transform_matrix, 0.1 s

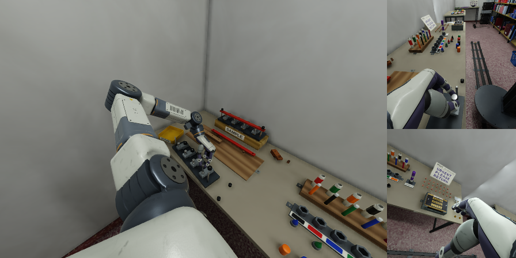R 337 -498 433, 0 0 -100, 100 0 0, 96, tips 15 -12 123, 21 106 124, 4 106 125, -13 107 122, -28 104 102. L 288 430 105, -38 -37 -85, -68 73 -1, 2, tips 16 -35 124, 16 -59 125, 6 -45 63, -10 -43 56, -22 -42 51. Base. Head 67 36. Camera 85 80 608, 32 74 -59, 92 -40 0
right matrix: -0.001 1.000 0.000 0.337 1.000 0.001 0.001 -0.498 0.001 0.000 -1.000 0.433; gripper: 0.096; thumb: 0.015 -0.012 0.123; index: 0.021 0.106 0.124; middle: 0.004 0.106 0.125; ring: -0.013 0.107 0.122; little: -0.028 0.104 0.102
left matrix: -0.626 -0.678 -0.384 0.288 -0.570 0.735 -0.369 0.430 0.532 -0.012 -0.846 0.105; gripper: 0.002; thumb: 0.016 -0.035 0.124; index: 0.016 -0.059 0.125; middle: 0.006 -0.045 0.063; ring: -0.010 -0.043 0.056; little: -0.022 -0.042 0.051
base: 0.000 0.000 0.000
head: 1.164 0.630

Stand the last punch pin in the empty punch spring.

right matrix: 0.000 1.000 0.000 0.337 1.000 0.000 0.000 -0.498 0.000 0.000 -1.000 0.433
left matrix: -0.626 -0.679 -0.385 0.288 -0.563 0.734 -0.380 0.431 0.540 -0.021 -0.841 0.100; gripper: 0.000; thumb: 0.018 -0.052 0.118; index: 0.019 -0.043 0.119; little: -0.021 -0.041 0.051
head: 1.163 0.630
